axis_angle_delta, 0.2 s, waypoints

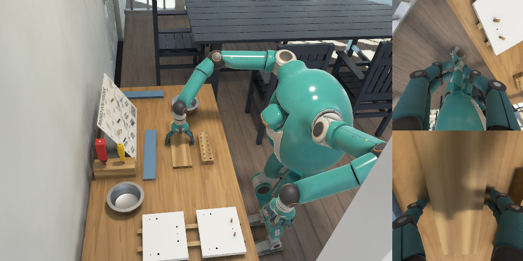R 551 -174 18, 0 0 -100, -100 4 0, 120, tips 0 -69 145, 12 67 147, -12 68 147. L 264 445 189, -10 -25 -96, 72 -68 10, 18, tips 0 18 145, 12 -17 147, -12 -17 146. Base. Camera 721 1074 1283, -15 -72 -68, -99 17 4

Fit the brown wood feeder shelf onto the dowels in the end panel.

right position: 0.0 0.0 0.0; rotation: -0.19 -0.76 -0.63 0.1; gripper: 11.3; thumb: 0.0 0.6 0.0; index: 0.0 -0.4 -0.1; middle: 0.0 -0.5 0.0
left position: 0.0 0.0 0.0; gripper: 1.8; thumb: 0.0 0.0 0.0; index: 0.0 -0.1 0.0; middle: 0.0 0.0 0.0
base: 0.0 0.0 0.0
